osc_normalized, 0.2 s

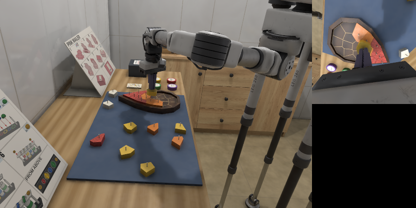R 597 -293 110, -1 0 -100, 97 24 -1, 2. Base. Camera 967 584 531, -36 -80 -47, -92 39 5

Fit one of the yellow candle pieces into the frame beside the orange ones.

[-0.111, -0.074, -0.021, 0.001, -0.004, -0.403, 1.00, 0.000, 0.000, 0.000]
